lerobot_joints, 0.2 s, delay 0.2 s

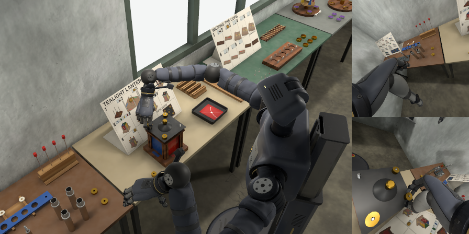R joints 88 33 -80 67 118 -80 -63, 599 -133 188, 0 0 -100, -11 99 0, 19, tips 15 30 124, 24 64 125, 6 64 125, -10 41 66, -22 39 60. L joints 67 64 -18 120 76 -113 38, 442 343 348, 0 0 -100, -100 0 0, 96, tips 15 12 123, 21 -106 124, 4 -106 125, -13 -107 122, -28 -104 102. Torso joints 608. Base. Camera 205 870 1287, 18 -69 -70, -97 -26 0
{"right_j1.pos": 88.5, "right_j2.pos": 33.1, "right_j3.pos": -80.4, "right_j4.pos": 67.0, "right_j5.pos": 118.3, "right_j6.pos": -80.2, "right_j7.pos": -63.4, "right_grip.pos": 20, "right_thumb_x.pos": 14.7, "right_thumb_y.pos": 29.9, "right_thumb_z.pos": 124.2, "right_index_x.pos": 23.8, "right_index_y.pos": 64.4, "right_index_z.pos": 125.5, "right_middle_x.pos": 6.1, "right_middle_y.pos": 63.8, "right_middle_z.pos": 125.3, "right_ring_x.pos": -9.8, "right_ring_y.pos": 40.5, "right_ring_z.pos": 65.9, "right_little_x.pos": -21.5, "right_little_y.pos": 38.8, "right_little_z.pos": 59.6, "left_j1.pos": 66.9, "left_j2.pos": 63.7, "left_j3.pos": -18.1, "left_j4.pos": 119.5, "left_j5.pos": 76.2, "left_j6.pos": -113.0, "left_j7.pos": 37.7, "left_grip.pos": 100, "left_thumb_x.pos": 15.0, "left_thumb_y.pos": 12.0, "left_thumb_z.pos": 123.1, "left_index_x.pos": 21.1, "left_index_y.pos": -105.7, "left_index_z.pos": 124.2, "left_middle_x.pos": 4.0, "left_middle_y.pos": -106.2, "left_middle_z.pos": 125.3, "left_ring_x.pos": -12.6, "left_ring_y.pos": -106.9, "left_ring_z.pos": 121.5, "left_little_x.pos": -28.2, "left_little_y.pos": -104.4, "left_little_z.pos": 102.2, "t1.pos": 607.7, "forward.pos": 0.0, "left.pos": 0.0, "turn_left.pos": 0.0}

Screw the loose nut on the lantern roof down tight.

{"right_j1.pos": 90.0, "right_j2.pos": 39.4, "right_j3.pos": -83.9, "right_j4.pos": 78.9, "right_j5.pos": 111.7, "right_j6.pos": -66.8, "right_j7.pos": -40.4, "right_grip.pos": 3, "right_thumb_x.pos": 15.7, "right_thumb_y.pos": 37.6, "right_thumb_z.pos": 121.9, "right_index_x.pos": 23.1, "right_index_y.pos": 58.3, "right_index_z.pos": 123.7, "right_middle_x.pos": 6.1, "right_middle_y.pos": 59.6, "right_middle_z.pos": 123.6, "right_ring_x.pos": -9.8, "right_ring_y.pos": 40.5, "right_ring_z.pos": 60.8, "right_little_x.pos": -20.2, "right_little_y.pos": 39.3, "right_little_z.pos": 55.7, "left_j1.pos": 66.8, "left_j2.pos": 63.8, "left_j3.pos": -18.2, "left_j4.pos": 119.6, "left_j5.pos": 76.2, "left_j6.pos": -112.9, "left_j7.pos": 37.7, "left_grip.pos": 100, "left_thumb_x.pos": 15.0, "left_thumb_y.pos": 12.0, "left_thumb_z.pos": 123.1, "left_index_x.pos": 21.1, "left_index_y.pos": -105.7, "left_index_z.pos": 124.2, "left_middle_x.pos": 4.0, "left_middle_y.pos": -106.2, "left_middle_z.pos": 125.3, "left_ring_x.pos": -12.6, "left_ring_y.pos": -106.9, "left_ring_z.pos": 121.5, "left_little_x.pos": -28.2, "left_little_y.pos": -104.4, "left_little_z.pos": 102.2, "t1.pos": 608.3, "forward.pos": 0.0, "left.pos": 0.1, "turn_left.pos": 0.0}
